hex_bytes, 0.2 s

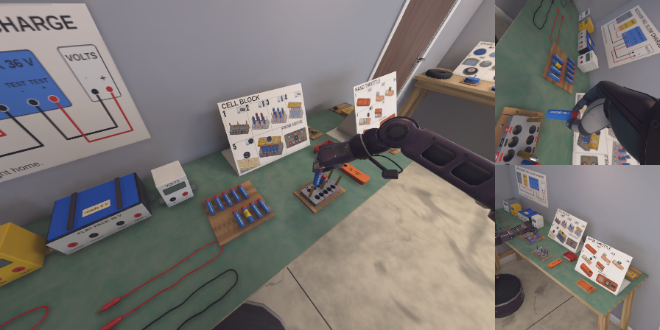R 219 364 350, -3 93 37, -100 -3 -3, 6, tips 13 26 104, 13 52 105, 6 38 53, -9 36 47, -18 35 43. Base. Camera 528, 0 70 72, 100 0 0

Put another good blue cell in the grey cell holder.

71359783E86C709903FFF800800800800800800800800800800800800800800800800800800
